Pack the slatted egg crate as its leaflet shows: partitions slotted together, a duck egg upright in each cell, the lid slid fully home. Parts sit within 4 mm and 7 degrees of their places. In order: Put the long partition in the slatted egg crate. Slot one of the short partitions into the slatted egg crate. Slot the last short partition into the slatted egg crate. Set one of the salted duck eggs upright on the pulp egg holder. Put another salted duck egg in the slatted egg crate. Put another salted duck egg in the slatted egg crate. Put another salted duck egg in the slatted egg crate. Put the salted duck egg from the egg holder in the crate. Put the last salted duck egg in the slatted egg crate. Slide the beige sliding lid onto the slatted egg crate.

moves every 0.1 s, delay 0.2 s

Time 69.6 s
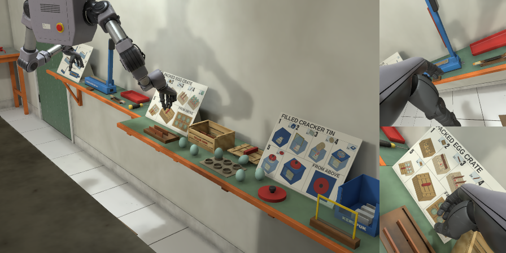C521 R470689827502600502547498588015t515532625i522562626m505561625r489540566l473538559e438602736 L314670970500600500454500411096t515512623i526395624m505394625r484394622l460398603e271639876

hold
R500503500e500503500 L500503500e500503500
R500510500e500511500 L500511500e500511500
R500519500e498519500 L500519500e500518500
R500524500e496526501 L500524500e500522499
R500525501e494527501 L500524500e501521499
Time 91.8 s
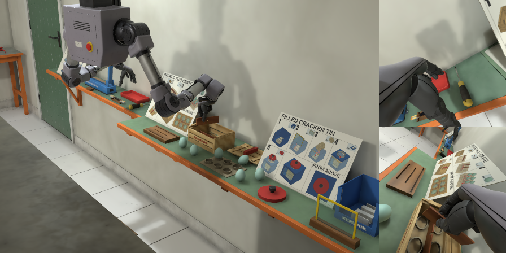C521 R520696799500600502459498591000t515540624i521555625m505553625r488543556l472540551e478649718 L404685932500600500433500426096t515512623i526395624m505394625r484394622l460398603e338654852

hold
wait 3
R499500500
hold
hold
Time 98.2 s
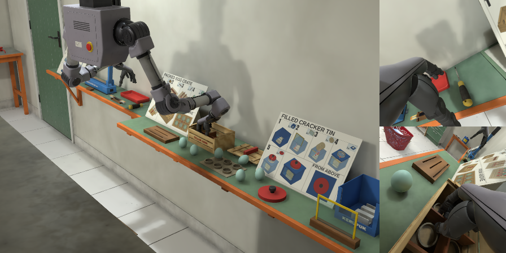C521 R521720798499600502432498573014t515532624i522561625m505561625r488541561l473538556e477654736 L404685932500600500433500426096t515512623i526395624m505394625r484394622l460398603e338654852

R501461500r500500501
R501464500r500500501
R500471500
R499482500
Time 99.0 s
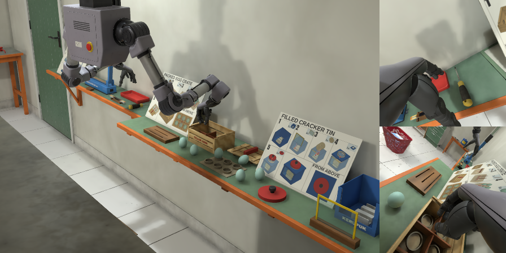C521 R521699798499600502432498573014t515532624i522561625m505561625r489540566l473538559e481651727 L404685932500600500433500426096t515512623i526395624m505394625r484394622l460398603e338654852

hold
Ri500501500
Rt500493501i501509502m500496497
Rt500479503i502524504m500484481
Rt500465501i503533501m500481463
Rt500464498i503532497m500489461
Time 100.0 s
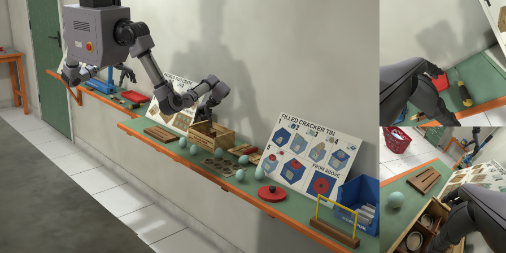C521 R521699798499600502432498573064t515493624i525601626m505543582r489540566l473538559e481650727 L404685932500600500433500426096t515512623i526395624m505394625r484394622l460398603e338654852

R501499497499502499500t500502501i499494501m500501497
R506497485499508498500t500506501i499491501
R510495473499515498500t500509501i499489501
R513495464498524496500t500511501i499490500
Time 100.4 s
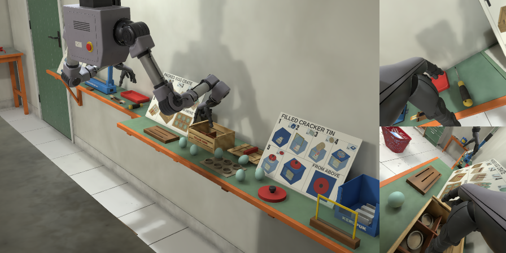C521 R521699797500600501434499575068t515489623i525601625m505544574r489540566l473538559e481650726 L404685932500600500433500426096t515512623i526395624m505394625r484394622l460398603e338654852

R515496461497530495500t500511501i499489500
R513498464498532495500i499489500
R513499467498532494500t500504498i499489500
R512499469498532494500t500505499i499494500
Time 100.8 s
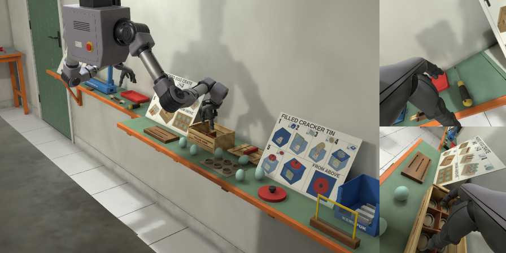C521 R527697783505600497461505592049t515501626i524589626m505543574r489540566l473538559e484638703 L404685932500600500433500426096t515512623i526395624m505394625r484394622l460398603e338654852

R512500470498532494500t500508500i499495500
R512500469498533494500t500510500i500496500
R511500470498533494500t500501500i500498500
R512500470497533493500t500504500i499492499m500500498r500500499l500500499
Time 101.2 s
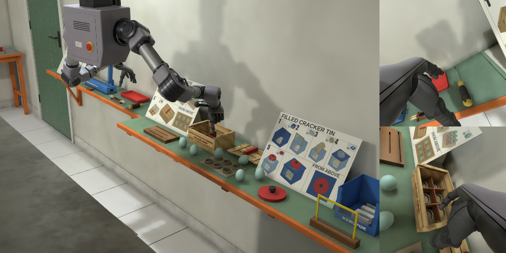C521 R533696768510599489510510599038t515508624i523579626m505543574r489540566l473538559e484620686 L404685932500600500433500426096t515512623i526395624m505394625r484394622l460398603e338654852

R512501469497532493500t500499500i500499500m500501500r500499500l500500501
R513501469497532494500t500503500m500500501r500499500
R513500469497533494500t500500499m500500501r500500501l500500501
R514500468497534493500t500506499i499495499m500500499r500501499l500500499
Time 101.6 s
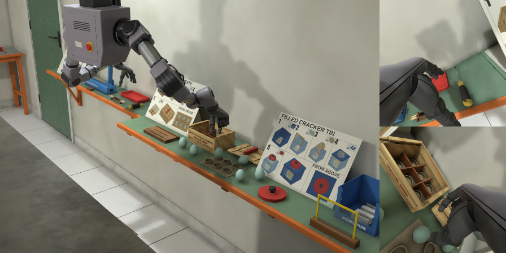C521 R538696753510597479561510578030t515513625i523573625m505544574r489540566l473538559e482613680 L404685932500600500433500426096t515512623i526395624m505394625r484394622l460398603e338654852

R514500467496534493500t500502500i500501500m500500499r500501500l500500499
R514500467496534494500t500502500m500499500
R513500469496533494500m500500501
R514500467496533494500t500501500i500501500l500500501
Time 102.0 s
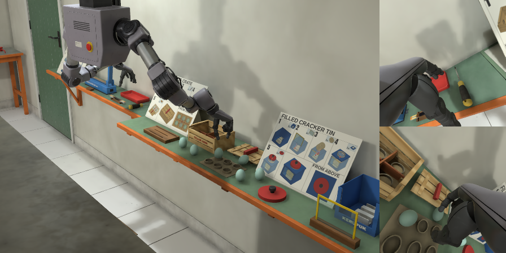C521 R544696739506596471592506538027t515517624i523573625m505544573r489540566l473538559e478615679 L404685932500600500433500426096t515512623i526395624m505394625r484394622l460398603e338654852

R513500468496533494500
R513500468496533494500
R513501467496534494500
R514502466496533495500
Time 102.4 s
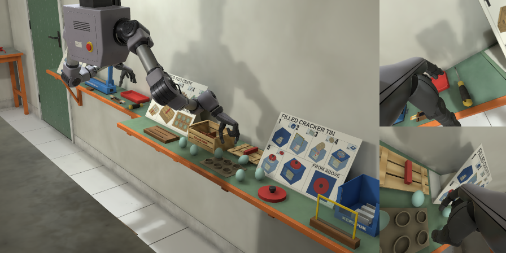C521 R550696725498594466599498489027t515517624i523575626m505544574r489540566l473538560e476623683 L404685932500600500433500426096t515512623i526395624m505394625r484394622l460398603e338654852

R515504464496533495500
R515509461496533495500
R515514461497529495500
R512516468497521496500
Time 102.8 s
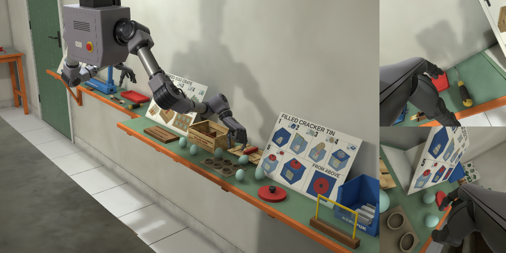C521 R555697712489593465585491449027t515517624i523575626m505544575r489540566l473538560e478630690 L404685932500600500433500426096t515512623i526395624m505394625r484394622l460398603e338654852

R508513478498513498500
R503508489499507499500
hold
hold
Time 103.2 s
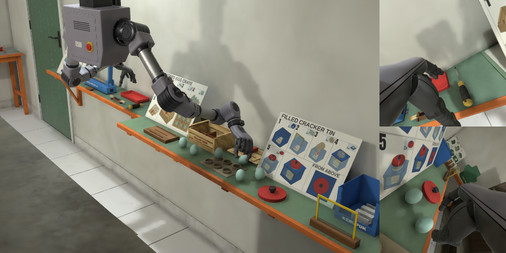C521 R560703698483593467563485424027t515517624i523575626m505544575r489541566l473538560e482635698 L404685932500600500433500426096t515512623i526395624m505394625r484394622l460398603e338654852

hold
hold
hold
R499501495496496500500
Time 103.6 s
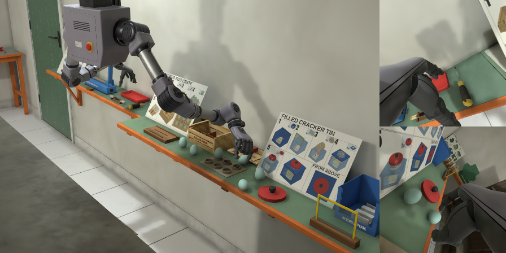C521 R560703698483593467561484423027t515517624i523575626m505544575r489541566l473538560e482636699 L404685932500600500433500426096t515512623i526395624m505394625r484394622l460398603e338654852

R499503488493491499500
R497505482490487499500
R497505480488486498500
R498505483489487498500
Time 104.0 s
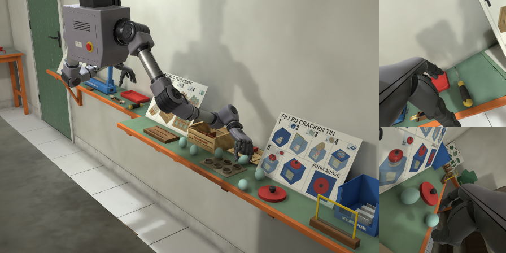C521 R560704694487590459568478430027t515517624i523575626m505544575r489541566l473538560e480636698 L404685932500600500433500426096t515512623i526395624m505394625r484394622l460398603e338654852

R499503488492491499500
R499501493496495499500
hold
hold
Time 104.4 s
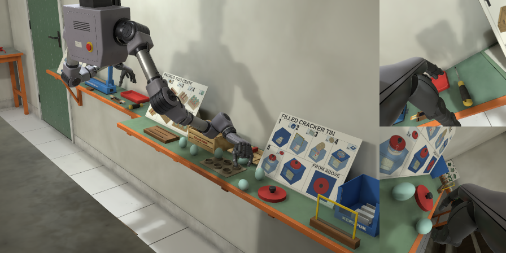C521 R560705686496583445578468446027t515517624i523575626m505544575r489540566l473538560e475637695 L404685932500600500433500426096t515512623i526395624m505394625r484394622l460398603e338654852

hold
R495502505501496506500t500498500i500502500
R489503510501490513500t500497500i500503500
R482504515502485519500
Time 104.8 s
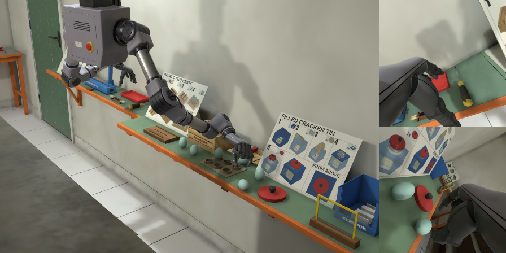C521 R559706687496583445579468447027t515517624i523575626m505544575r489541566l473538560e474637695 L404685932500600500433500426096t515512623i526395624m505394625r484394622l460398603e338654852

R478505519503482524500
R477505521503481526500
R477505522503480527500
R476506523504479527500
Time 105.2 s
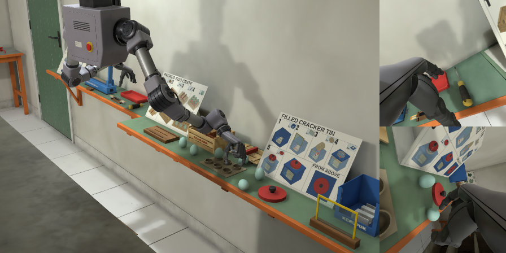C521 R550708694484582445595497468031t515515624i523578626m505544575r489540566l473538560e473632689 L404685932500600500433500426096t515512623i526395624m505394625r484394622l460398603e338654852

R475505524504478527500
R475504525505477525500
R476503527506475523500
R477501527507474520500
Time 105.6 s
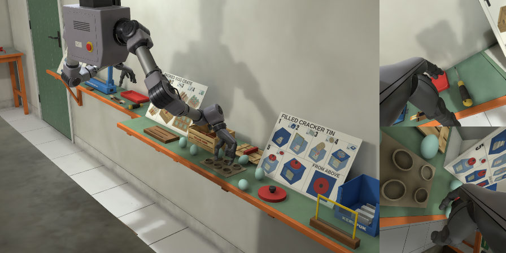C521 R541709702472576442595531496031t515515624i523578626m505544575r489541566l473538560e474627685 L404685932500600500433500426096t515512623i526395624m505394625r484394622l460398603e338654852

R477500527508473518500
R478499528509472516500
R478497529511472515500
R478497529511471515500
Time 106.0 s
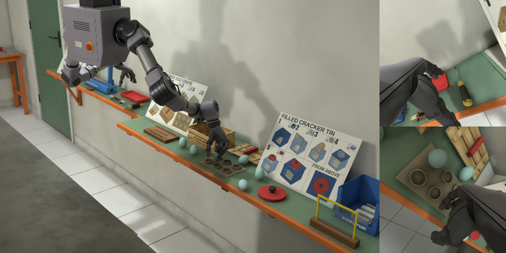C521 R529710716475574437571558540031t515515624i523578626m505544575r489541566l473538560e475623682 L404685932500600500433500426096t515512623i526395624m505394625r484394622l460398603e338654852

R479497529511471513500
R479497531512471511500
R479497531513471509500
R479496532515471507500
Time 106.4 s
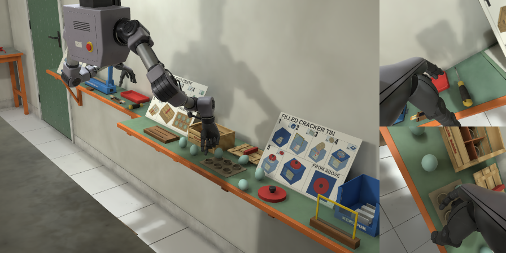C521 R520709729487580441533560573031t515515624i523578626m505544575r489540566l473538560e477618680 L404685932500600500433500426096t515512623i526395624m505394625r484394622l460398603e338654852

R479496534516470505500
R480497535517471502500
R480497536518472501500
R481497534518473500500
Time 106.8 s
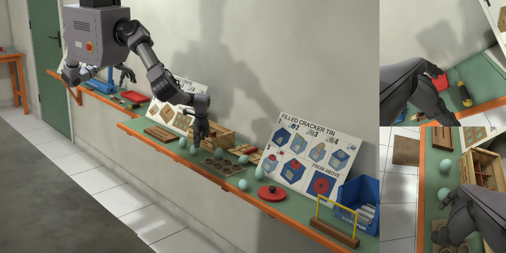C521 R511707744504591458490542590031t515515624i523578626m505544575r489540566l473538560e477618680 L404685932500600500433500426096t515512623i526395624m505394625r484394622l460398603e338654852

R481497535519472499500
R481496535520473497500
R481496536521473495500
R480495535522475493500
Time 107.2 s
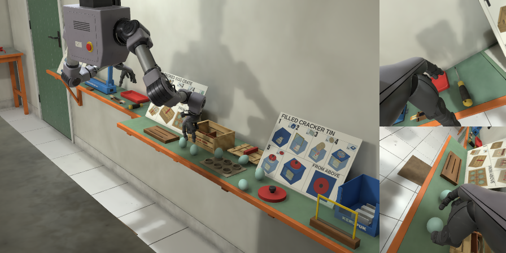C521 R504707758516598484456521587031t515515624i523578626m505544575r489541566l473538560e472623681 L404685932500600500433500426096t515512623i526395624m505394625r484394622l460398603e338654852

R480494535522477492500
R480493534523478490500
R481493534524479488500
R481492534524480487500
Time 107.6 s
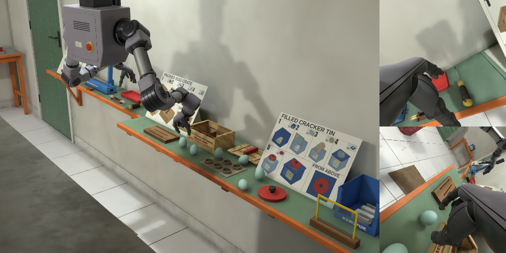C521 R494704778525592529424501565031t515515624i523578626m505544575r489540566l473538560e465630684 L404685932500600500433500426096t515512623i526395624m505394625r484394622l460398603e338654852

R481492535525481487500
R482493534525481488500
R483494532523482488500
R487495526519486490500
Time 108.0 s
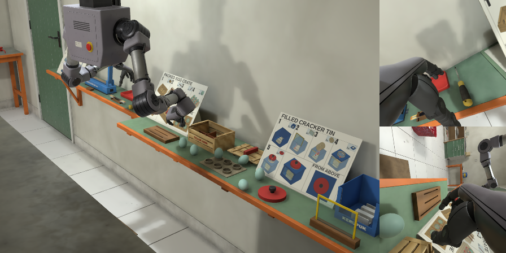C521 R486699794527569568408498539031t515515624i523578626m505544575r489541566l473538560e457638688 L404685932500600500433500426096t515512623i526395624m505394625r484394622l460398603e338654852

R491496518513490493500
R496498509507495496500
hold
hold
